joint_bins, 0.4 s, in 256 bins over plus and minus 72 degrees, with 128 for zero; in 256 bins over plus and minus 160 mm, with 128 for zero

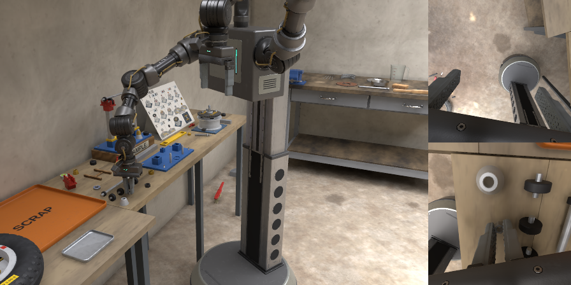R joints 68 5 -111 56 -59 -7 96, 547 -110 28, 1 0 -100, 73 -69 0, 12. L joints -27 140 38 112 -72 39 146, 449 375 540, 0 0 -100, 0 -100 0, 110. Torso joints 903. Base. Camera 1101 1276 785, -54 -76 -35, -81 58 0

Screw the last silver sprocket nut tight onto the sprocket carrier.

141 140 134 157 115 126 128 1 128 128 128 128 128 128 128 255 128 128 128 128
